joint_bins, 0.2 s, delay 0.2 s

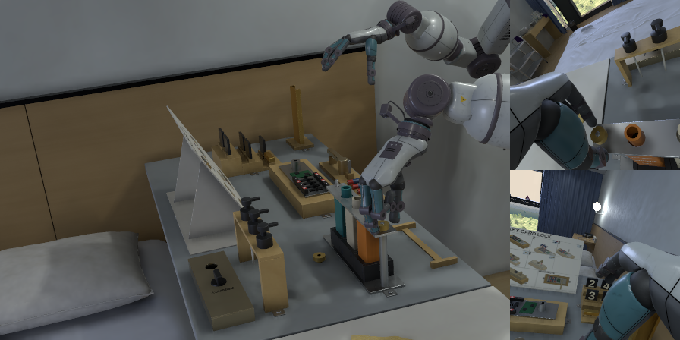R joints 22 38 -19 131 24 -61 47, 612 -135 273, 37 40 -84, 92 0 40, 119, tips 21 -14 152, 30 130 154, 6 130 154. L joints 17 55 1 98 27 -79 51, 616 649 155, -1 0 -100, -71 -70 0, 22, tips 21 -29 153, 22 -88 155, 9 -54 91. Torso joints 557. Camera 758 1831 737, 8 -93 -36, -99 -5 -10

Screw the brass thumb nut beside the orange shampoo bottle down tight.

128 128 128 128 128 128 128 255 128 128 128 128 128 128 128 128 128 129 128 128 127 128 128 127 33 128 121 128 128 132 128 128 128 128 128
